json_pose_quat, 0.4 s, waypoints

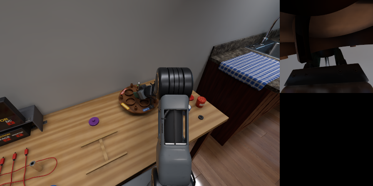R 601 -162 83, 77 26 -58, -32 95 0, 40. Base. Camera 14 128 661, 67 -34 -66, -46 -89 0
{"arm": {"position": [0.601, -0.162, 0.083], "rotation": [0.450, -0.143, 0.879, 0.073], "gripper": 0.040}, "base": [0.000, 0.000, 0.000]}

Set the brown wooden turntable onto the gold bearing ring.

{"arm": {"position": [0.601, -0.162, 0.082], "rotation": [0.453, -0.143, 0.876, 0.079], "gripper": 0.054}}
